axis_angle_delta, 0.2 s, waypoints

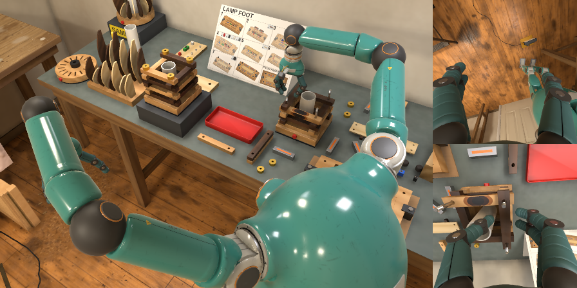R 518 -344 189, -1 0 -100, 92 40 -1, 36, tips 0 -27 146, 12 26 146, -12 26 146. L 401 458 358, 0 -1 -100, 0 -100 1, 126, tips 0 75 145, 12 -74 147, -12 -74 147. Base. Camera -316 449 1112, 60 -34 -73, -53 -84 -5

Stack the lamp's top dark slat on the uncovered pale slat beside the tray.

right position: -0.1 0.1 -2.4; rotation: 0.65 -0.76 -0.08 0.1; thumb: 0.0 0.0 0.0; index: 0.0 0.0 0.0; middle: 0.0 0.0 0.0
left position: 0.0 0.0 0.0
base: 0.0 0.0 0.0
